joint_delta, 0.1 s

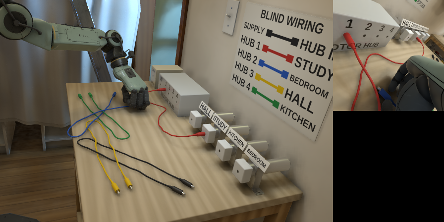R joints -23 12 70 -38 -79 90, 577 82 838, 1 0 -100, 49 -87 0, 9, tips 22 36 129, 23 77 130, 8 52 89, -14 49 79. Torso joints 827. Base. Camera 314 -866 1315, 35 83 -44, 94 -34 11

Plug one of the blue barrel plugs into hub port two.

R499501496502502500501t500499500i500500501m500500500r500500499 B500500500
